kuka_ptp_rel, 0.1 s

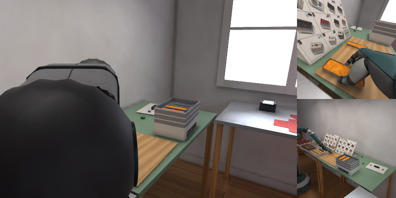R joints -56 85 58 -9 45, 448 642 31, -19 48 -85, 93 37 0, 26, tips 15 18 124, 15 73 125, 6 44 65. Torso joints 832. Base. Camera 8 -147 548, 67 70 -26, 73 -69 2

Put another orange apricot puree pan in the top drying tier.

PTP_REL {A1 0.08, A2 -2.23, A3 2.14, A4 0.10, A5 -0.06}
GRIP(10.9)
SET_middle({middle_x 0.0, middle_y 1.0, middle_z -1.4})
